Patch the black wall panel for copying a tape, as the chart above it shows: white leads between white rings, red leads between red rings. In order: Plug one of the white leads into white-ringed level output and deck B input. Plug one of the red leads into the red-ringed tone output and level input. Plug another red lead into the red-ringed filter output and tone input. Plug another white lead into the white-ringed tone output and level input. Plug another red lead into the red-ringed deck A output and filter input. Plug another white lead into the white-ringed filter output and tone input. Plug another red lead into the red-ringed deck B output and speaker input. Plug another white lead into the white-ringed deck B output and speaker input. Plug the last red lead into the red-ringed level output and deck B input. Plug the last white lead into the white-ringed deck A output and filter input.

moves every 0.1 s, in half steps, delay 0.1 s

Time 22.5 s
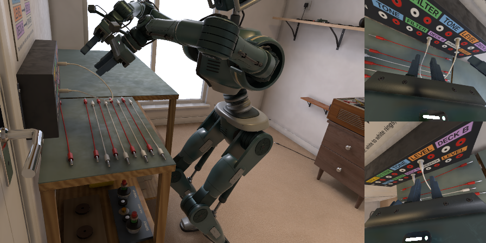C524 R413549492441569457468529590023e452511589 L435556461428569490460471587026e519515406

R586550585513530498500 L597522480491470491500
R584560590513532500500 L594532474491468491500
R572570589515536499500e504496503 L588550466490464489500
R553580586517540498500e494502487 L582566458489462487500
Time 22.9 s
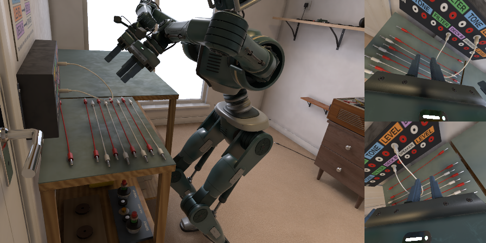C524 R430559510434571476488521597023e455510596 L455561456436571472441478578026e523512405

R530594579517542498500e483516470 L572588447487458486500
R511606577518544500500e474532461 L563604438487456486500
R500610573518546500500e472542456 L555610435487456486500
R496606569518544500500 L548608434488456488500
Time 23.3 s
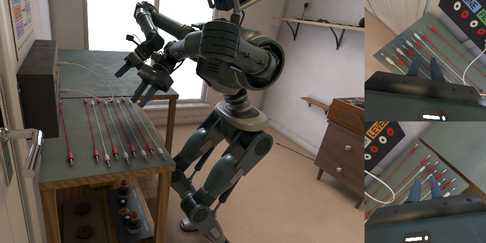C524 R436579526431572505518510598023e452513591 L469580445454573449419490559026e520517405

R480588550515536499500 L526588439488464490500
R462566527511526499500 L495566444492474493500
R440538500506514499500 L457538452496486495500
R421516480504506500500 L428518457498494496500
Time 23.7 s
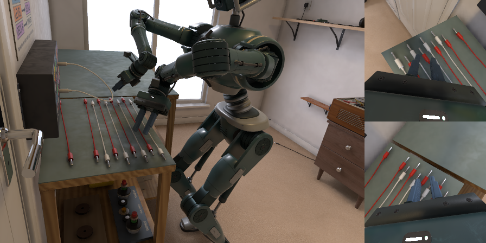C524 R430596535435571528540501591023e448523584 L472597433472571435408499539026e517527405

R410504466 L414504460
R408502462 L409502460
R412502465 L410500461
R420502468 L417500467
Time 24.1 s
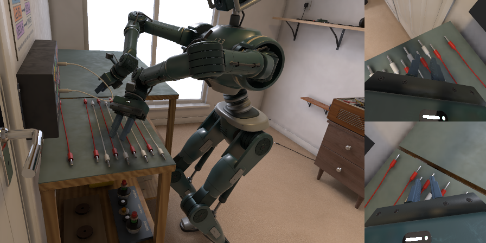C524 R412597529436571531542499591023e447525579 L454598424474571434407501537026e514529407

R439500474 L437500475
R457500481 L458500483
R480498490 L479498493
hold
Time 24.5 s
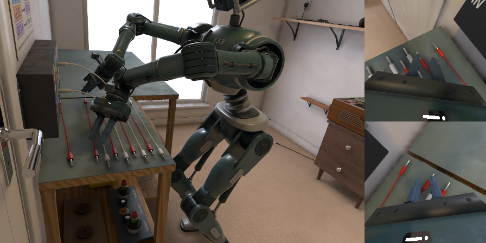C524 R400597524436571530542499591023e446527574 L442598419474571434407501537026e511530410

hold
hold
R500512500498510501500 L500512500501492502500
R500526500498522501500 L500524500501484502500
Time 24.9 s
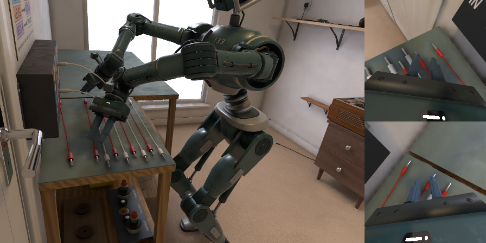C524 R400597524436571530542500591023e446527574 L442598419474571434407500537026e510530411

R501532497500532500500 L500532500500476500500
R502526499500538500500 L500526500500472500500
R502518499499540498500 L501518502500468500500
R501512502499540498500 L500510500500466500500
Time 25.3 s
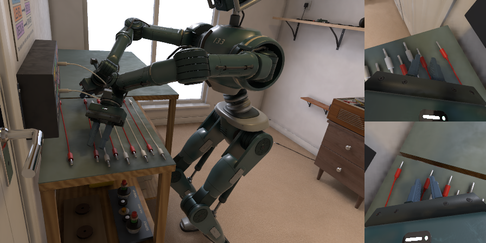C524 R400603524445571544563500578023e445531567 L442604419486571431402499520026e506535415

R501510502500540500500 L500508500500466500500
R502510499500538500500 L500508500500470500500
R502514499500528500500 L501514502500478500500
R502518499500516500500 L500520500500486500500
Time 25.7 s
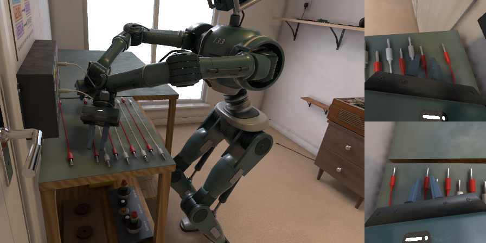C524 R400605524459571558582500558023e445536558 L442606419502571430400500497026e502539421

R500520500500508500500 L500522500
R500518500 L500518500
R500510500 L500510500
R500504500
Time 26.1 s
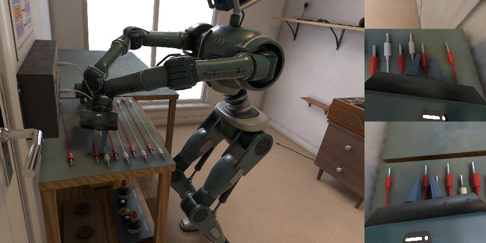C524 R400609524463571560585500553023e446540555 L442610419505571430400500493026e500542423

hold
R500502500500500500496 L500504500500500500493
hold
L499504498
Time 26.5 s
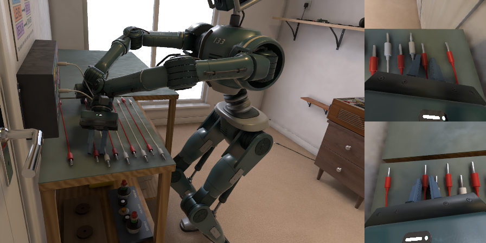C524 R400609524462571560585500553020e446540555 L442610419505571429400500492020e500542424

hold
R498502501500500500480 L499504498501500502480
hold
hold
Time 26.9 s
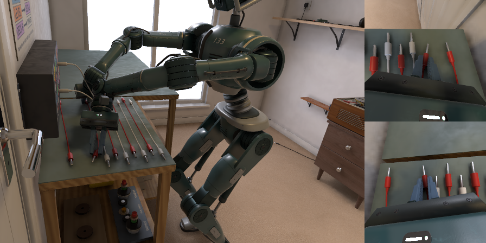C524 R400609524462571560585500553013e446540555 L442610419505571429400500492013e500542424

hold
L497504499500502500500
hold
L499504498
hold
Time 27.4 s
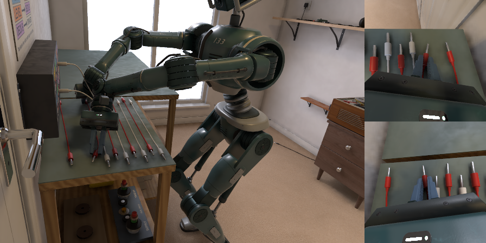C524 R400609524462571560585500553013e446540555 L442610419505570429400500493012e500542424

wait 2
R500494500 L499496498
R500486500500498500500 L499488498
R503476501500492500500 L503476501500506500500
R507470501500482500500 L506470504500514500500
R513472500500470500500 L510472506500524500500
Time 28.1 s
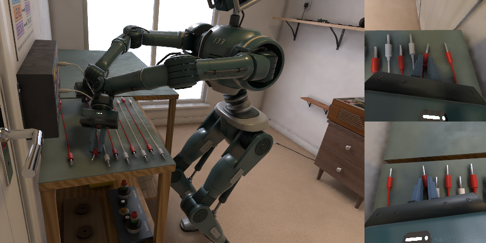C524 R400606524461571559583500555013e446538556 L442608419504571429400500495012e501541422

R517478498500458500500 L512478510500534500500
R520484499500452500500 L511482514500540500500
R524484499500452500500 L515484517500540500500
R534478501500458500500e504464545 L525480524499534498500
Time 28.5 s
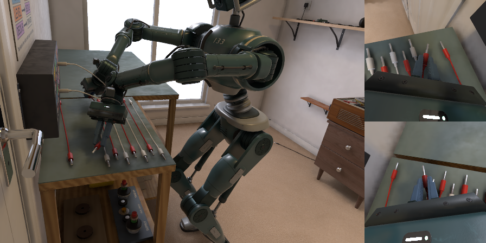C524 R404602524446571546565500576013e445531566 L444602421487571430401499517012e506535415

R546470504500466500500 L537472531500526500500
R566460508500480500500 L556462542500516500500e521464483
R578454513500490500500 L571454550500508500500
R582446513500496500500 L573446558499504498500
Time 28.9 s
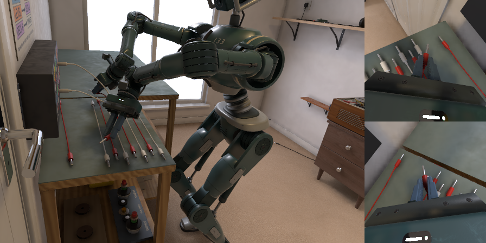C524 R414596525437571531544500590013e446524575 L452597428474571434407499536012e511528410

R578442513502494499500 L566442563499506498500e502452513
R559436511502484499500 L538434573500516500500e494436529
R538430510500472500500 L509428582500526500500e491434536
R516424506500462500500 L481422594499538498500
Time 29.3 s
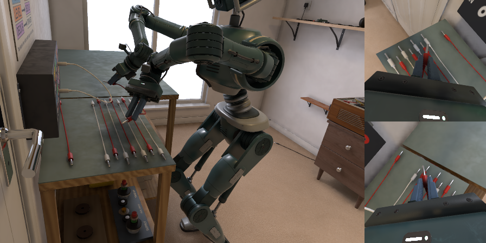C524 R429584527434571526537500593013e449517580 L465585441469570436410499543012e512518412

R503422501500454500500 L461418599499544498500
R490426498501452502500 L445420593500546500500
R479434494501452502500 L432424584500546500500
R462450485501458502500 L413436567500542500500
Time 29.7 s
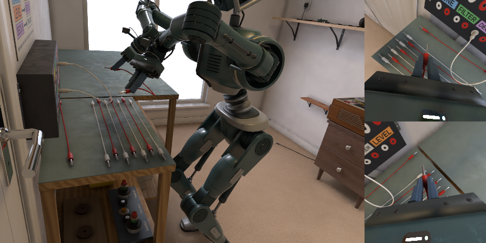C524 R431568528429571504507500600013e455510596 L458568460452570448426500568012e509508421

R447466479500462500500 L395444549503538501500
R436478473500464500500 L381452534501534502500
R431486472500466500500e507510519 L377456526501532502500
R431500473500472500500 L390470520501528502500
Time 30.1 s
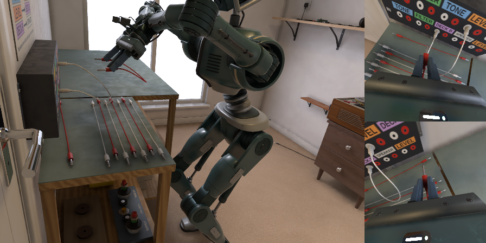C524 R421560524431571484478500598013e460512607 L438556472440571463448500585012e507505426

R433516472500480500500 L410486511501522502500
R438536473501488502500 L433506499
R441552475501494502500 L454520491498504501500
R445560478 L467530487500502500500
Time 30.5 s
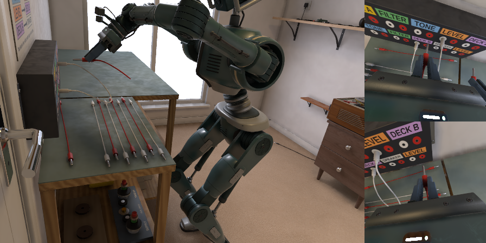C524 R407562518434571474463500593013e458515605 L419552475435571473461500592012e503509431

R449558478 L474528488
R462546481 L480524490
R474532488 L486516494
R488516497
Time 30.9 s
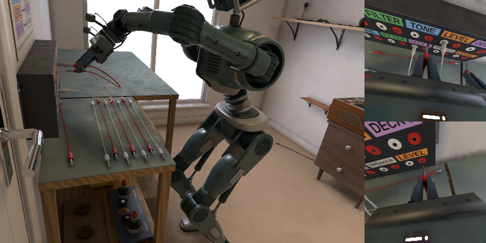C524 R396574514434571474462500593013e453520598 L413558473434571473462500593012e500513432

R497506499
hold
hold
hold
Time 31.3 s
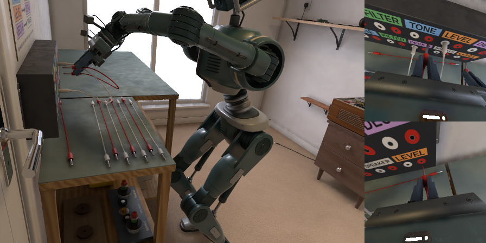C524 R395576513434571474462500593013e452521597 L412559472434571473462500593012e500513432

hold
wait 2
R492500497 L489500496
R486500494 L480500492
R482500491 L478502491
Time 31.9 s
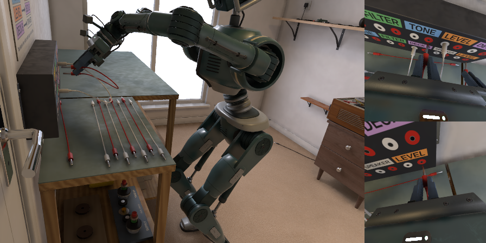C524 R394575513434571474463500593013e452521597 L411558472434571473462500593012e500513433

R480500492 L479500493
R478500491e496496487 L479500493
R475500490e496492482 L477500489
R472500489e495500485 L472500489
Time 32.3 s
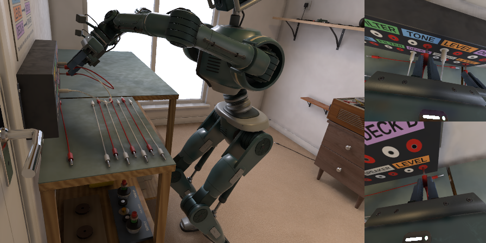C524 R390576511435571473462500593013e451521594 L406559470435571473462500593012e499515434

R471500490e494502483 L470500488
R467500487498500501500 L467500487499500503500
R467500487 L465500484
R464500486 L461500483
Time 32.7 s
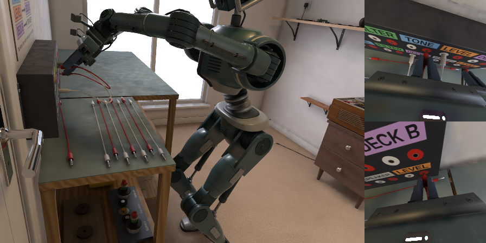C524 R386575509435572474462500593012e450520591 L403558469436572473462501593012e497516437

R473500491 L463500484
R479500493
hold
hold
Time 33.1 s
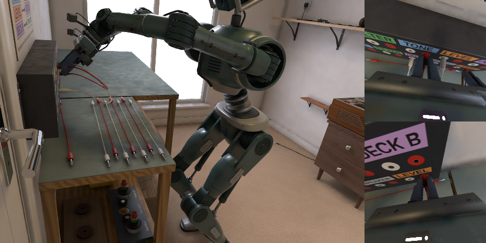C524 R384575509436572474463500593012e449521589 L401559468436572473462501592012e496517438

hold
R487500495 L486500494
R495500498497500504514 L495498498499500507514
R497498499 L496498497
R497500499 L497500499499500503500
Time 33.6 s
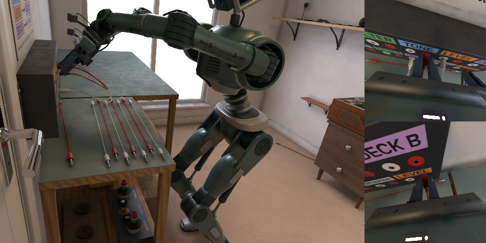C524 R384575508435571474463500593019e450520589 L401558468435571473462500592018e497516437

hold
hold
hold
R505498502 L502498499
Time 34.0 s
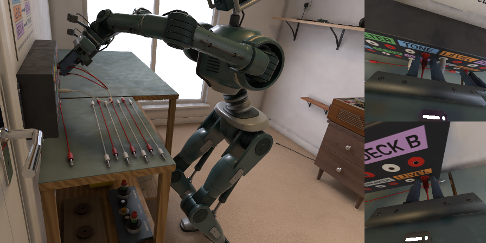C524 R384575508435571473463501593026e450521590 L401558468435571473462500592026e497516437

R525480510 L516488506
R547456519 L530476512
R570432530502500499500 L545462520502500499500
R585422537 L555458522501500497500
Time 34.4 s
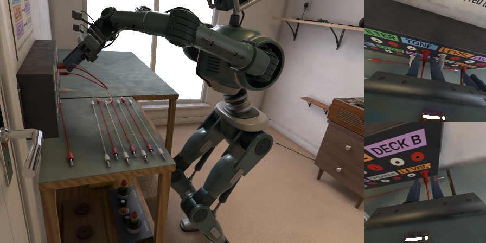C524 R391569511435571473463501593026e451519594 L405555470434570473462500593026e498514436

R591420536501500497500 L561460521
R589432532501500497474e537470549 L565468515501500497474
R580464519e527478532 L579496488
R571502508e512492516 L594526461
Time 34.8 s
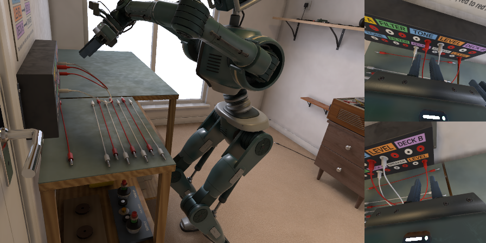C524 R409554518435571473462500593019e459512605 L418548473435571474462500593018e503508432

R564526495e502498504 L604548440500498500500
R561534493500500500500 L611556435
R560536491 L613558434498500501500
R560538491 L611558435
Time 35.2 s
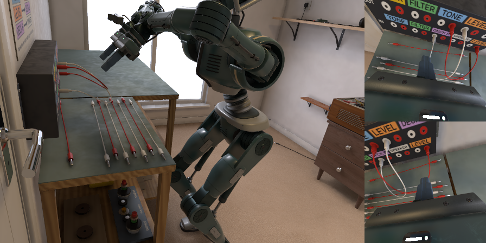C524 R422559518435571473462500593000e460511607 L440557461435571473462500592000e514508415

R554546492499500503500 L602566439500500500500
R545560492497500504500 L585578445499500503500
R523592493496500506500 L547602464496500506500
R504620494496500511500e466558467 L512624483495498509500e478566491
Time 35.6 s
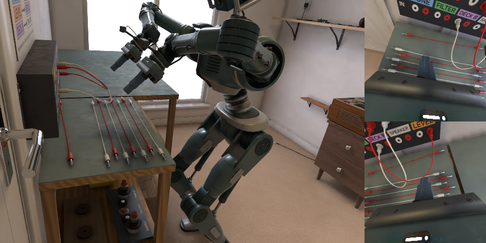C524 R432570516433569473462501593000e457514603 L459571449433569473463500593000e529515400

R489634496495500512500e465572464 L490634494495498512500e458576509
R483626493495498512500 L481626494495500512500
R455592482497498508500 L460594482497500508500
R424556468498500505500 L433556472498500505500
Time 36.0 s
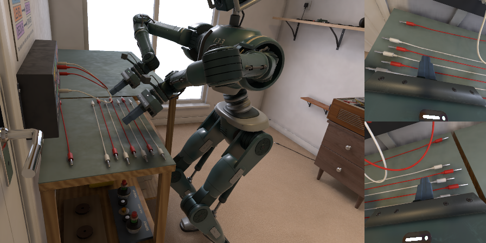C524 R430596514428563470462500592000e450528596 L457597448428563470462500593000e523530399

R400530460 L414528464
R391518455 L407518461
R386512453e488498452 L402512459
R388510452 L402510459
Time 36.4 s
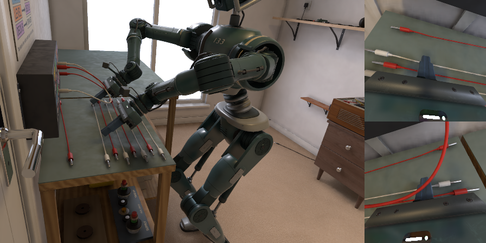C524 R409603506427561470463500593000e447533589 L439604440427561470462500592000e520535402

R391508455 L402508459
R398510459 L408510462
R416508465 L424508468
R440508473 L444508476
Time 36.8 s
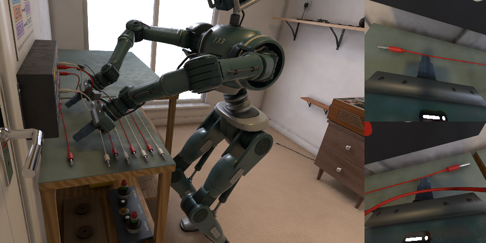C524 R387606497427562470463500593000e445534577 L420607432427561470462500592000e514537407

R467502487 L470504488
L489500496
R498498501
hold
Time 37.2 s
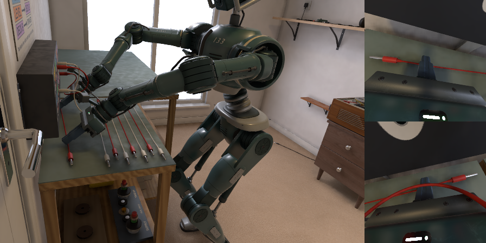C524 R382607495427562470462500593000e445536572 L414608430427561470462500592000e511539409

L500500500
R503506501 L500506500
R508512503 L503512501499500498500
R522510509 L514510506
R537502516 L525504510
